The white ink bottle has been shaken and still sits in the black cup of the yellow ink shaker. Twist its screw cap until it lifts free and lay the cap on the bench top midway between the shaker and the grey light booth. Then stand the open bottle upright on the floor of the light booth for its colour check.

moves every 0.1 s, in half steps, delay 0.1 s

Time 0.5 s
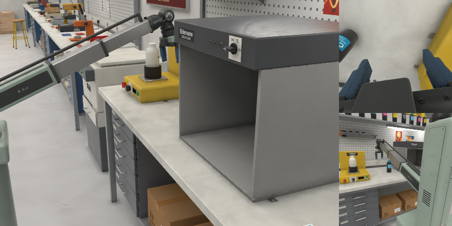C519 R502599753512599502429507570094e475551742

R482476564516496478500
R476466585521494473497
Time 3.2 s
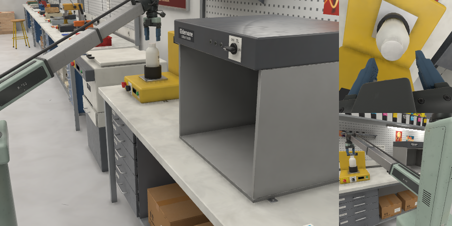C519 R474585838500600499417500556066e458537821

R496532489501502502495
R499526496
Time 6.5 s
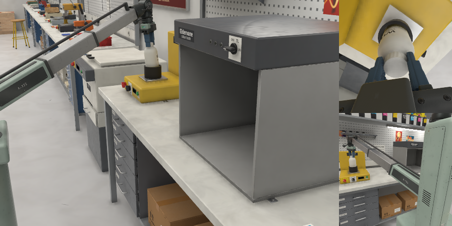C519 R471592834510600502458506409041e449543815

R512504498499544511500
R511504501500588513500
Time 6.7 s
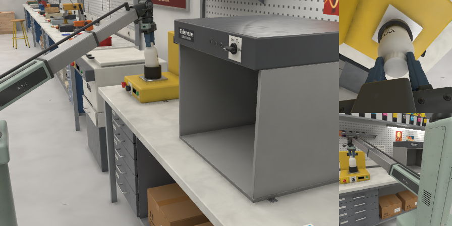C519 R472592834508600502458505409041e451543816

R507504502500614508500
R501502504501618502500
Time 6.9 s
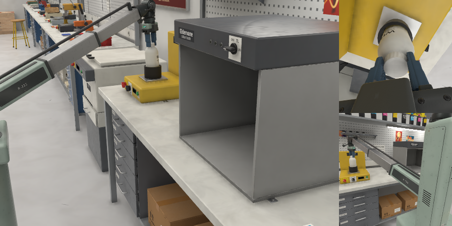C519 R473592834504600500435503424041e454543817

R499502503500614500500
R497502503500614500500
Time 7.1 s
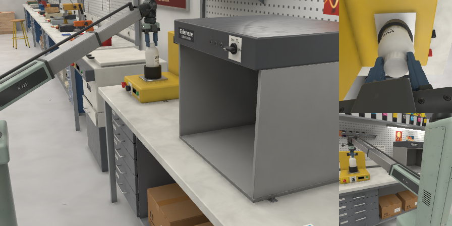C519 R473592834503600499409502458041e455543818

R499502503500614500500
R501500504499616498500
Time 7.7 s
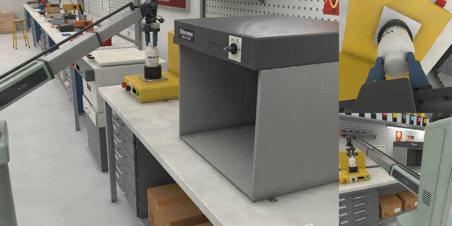C519 R473592836500600495417503556041e456543821

R495502523
R495502518
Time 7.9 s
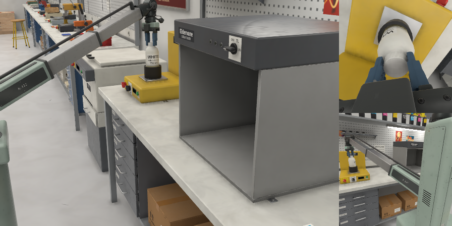C519 R473592837502600491418507557041e455543825

R492502515504484501500
R484502509504440501500
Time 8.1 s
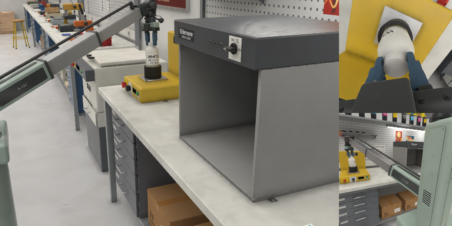C519 R473592838502600491418507556041e455543826

R478502503504398501500
R472502496503378501500
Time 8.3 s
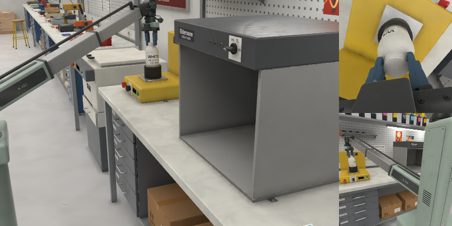C519 R473592838504600492411507545041e454543825

R471502494500380500500
R475502493499382503500
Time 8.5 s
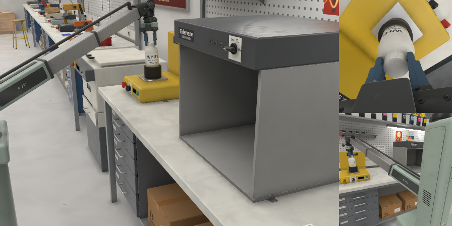C519 R472592836507600495400507506041e452543822

R478502490499382503500
R484502490497382505500
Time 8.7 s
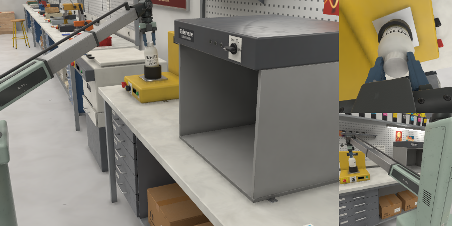C519 R471592835510599498406508467041e449543819

R489502491494382506500
R491504492493410504500
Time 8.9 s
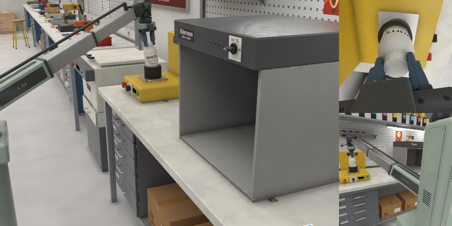C519 R470592834511599501427509432041e448543816

R489504491497454503500
R489504493
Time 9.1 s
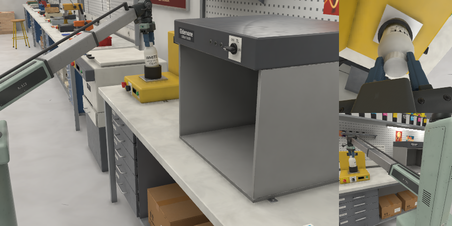C519 R470592834510600502454506412041e449543816

hold
R487504493499496504500
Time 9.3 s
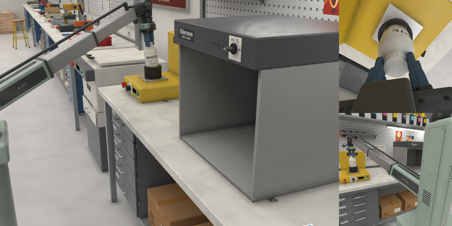C519 R471592834510600502458506409041e449543816

R489504499495468504500
R491504505489424504500
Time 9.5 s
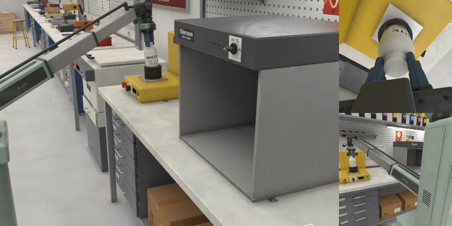C519 R471592834509600502459505409041e449543816

R493504513484392503500
R497504516483380505500
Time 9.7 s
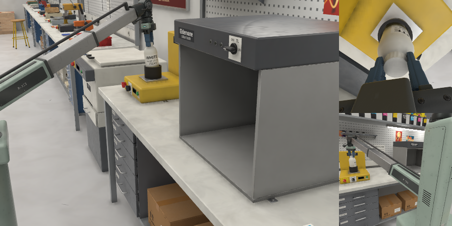C519 R471591834509600501480503402041e449543817

R505504509485382507500
R515506502493382511500
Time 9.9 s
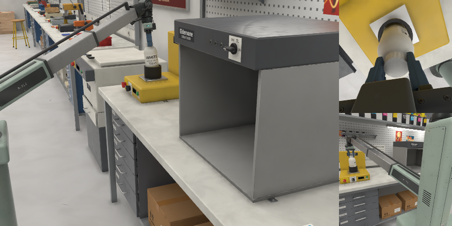C519 R471591835508600499521497402041e450543819

R517508495499380511500
R515508495501380510500
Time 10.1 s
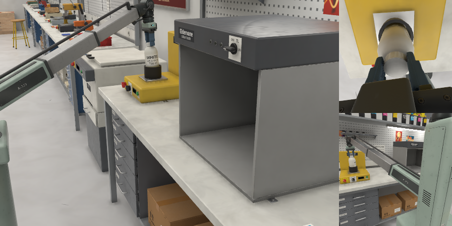C519 R472592836505600499558496419041e453543819

R508506500499378504500
R503506501499378503500
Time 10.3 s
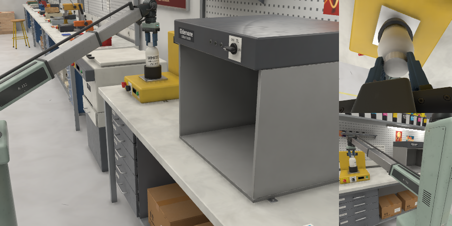C519 R473592835501600500586499448041e456543818

R497506499500378500500
R497504499502378499500
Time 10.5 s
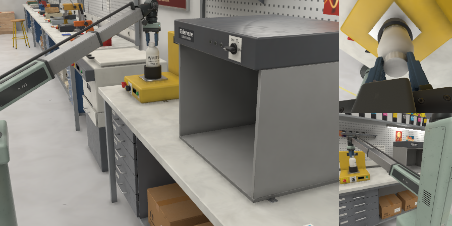C519 R474592835500600500599500487041e457543819

R497504499502378499500
R497506499500378500500
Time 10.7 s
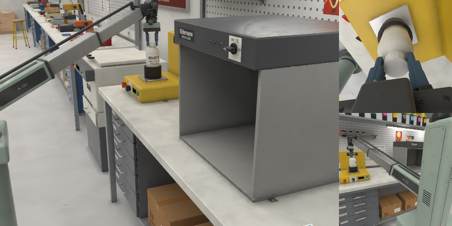C519 R474592835500600500596500529041e457543818

R497504497500378500500
R499504496501378502500
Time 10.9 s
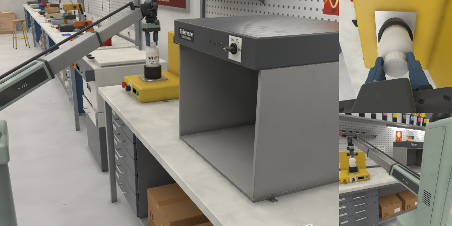C519 R473592835500600500576500565041e457543818

R501504496501380502500
R501504496500378500500
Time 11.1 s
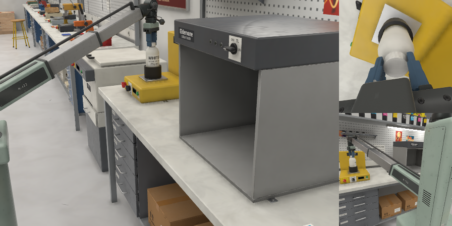C519 R473592835500600500543500590041e457543818

R499504496500378500500
R501504496500380500500
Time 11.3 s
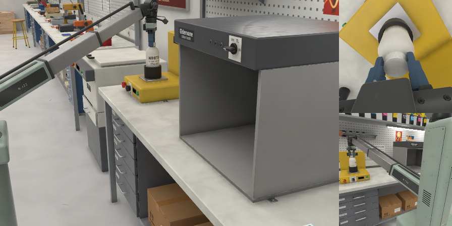C519 R473592835500600500503500600041e457543818

R501504496500402500500
R501504496500446500500
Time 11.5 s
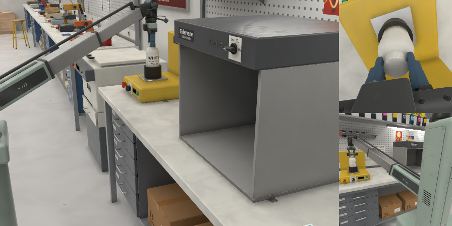C519 R473592835500600500462500592041e457543818

R499500498
R499494498
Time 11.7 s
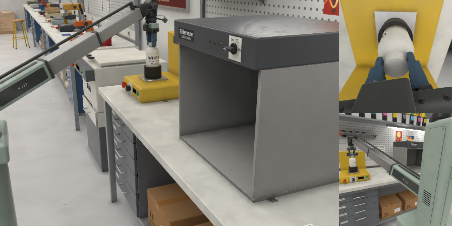C519 R473592834500600500443500582041e457543817

R499492498
R501492497
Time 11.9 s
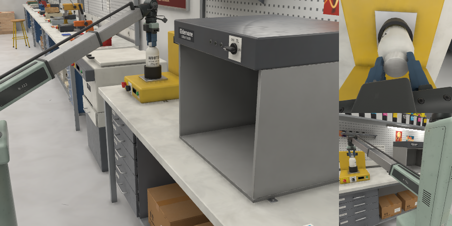C519 R473592834500600500442500581041e457542817

hold
hold
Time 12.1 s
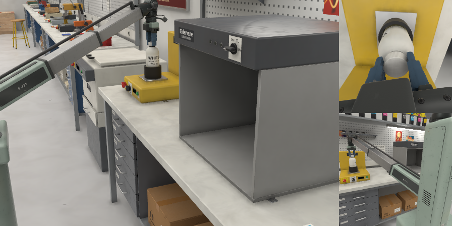C519 R473591834500600500442500581041e457542817

hold
R500494500
R500488500500504500500
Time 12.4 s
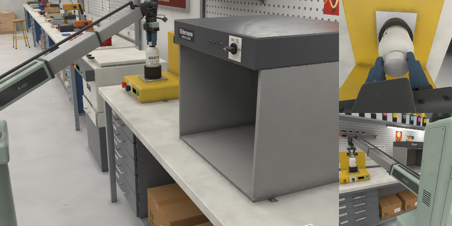C519 R473591834500600500441500581041e457542817

R501476497500510500500
R505466494502516499500
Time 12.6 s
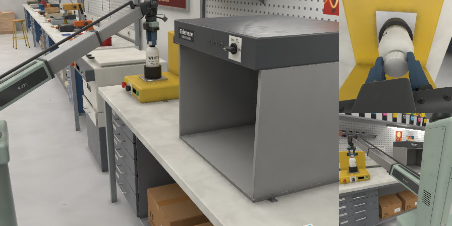C519 R473590834500600500442500582041e457541817

R512458484505530496500
R520458471510544493500
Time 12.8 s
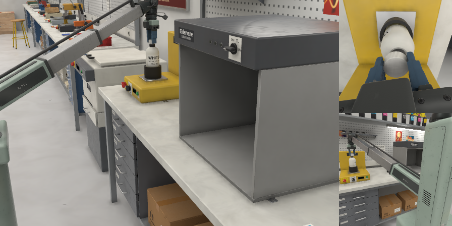C519 R474586834500600501447500585041e457538817

R528468449517560488500
R535480432521574487500
